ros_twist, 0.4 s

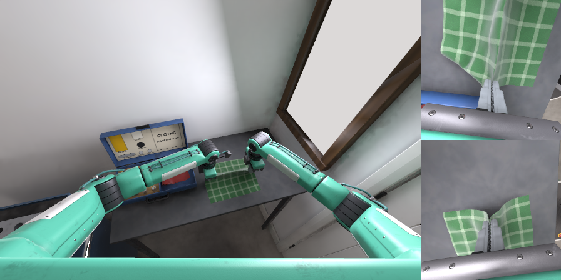R 598 -198 60, 0 0 -100, -97 -23 0, 3. L 556 8 60, 1 -1 -100, -98 -21 0, 2. Base. Head 0 49. Camera 135 -1 829, 65 0 -76, 0 -100 0

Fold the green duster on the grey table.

right_twist: {linear: {x: -0.025, y: 0.005, z: 0.176}, angular: {x: -0.01, y: -0.01, z: 0.11}}
right_gripper: {position: 0.000}
left_twist: {linear: {x: -0.048, y: 0.001, z: 0.173}, angular: {x: 0.01, y: 0.01, z: 0.12}}
left_gripper: {position: 0.000}
cmd_vel: {linear: {x: 0.000, y: 0.000}, angular: {z: 0.000}}
head: {pan: 0.00, tilt: 0.00}
